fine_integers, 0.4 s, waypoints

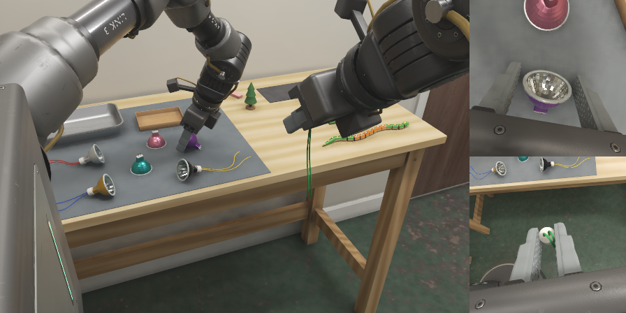R 433 217 317, -12 70 -71, 98 18 0, 16. L 404 694 20, -32 27 -91, 64 77 0, 59. Camera 176 -202 584, 31 77 -55, 93 -36 1
43331,21660,31679,-15778,-18848,-6570,1611,40367,69403,2024,-9312,-25598,-2118,5863

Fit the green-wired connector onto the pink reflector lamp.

43304,21637,31700,-15776,-18848,-6577,43,40250,69495,7460,-9542,-25737,-1855,5863
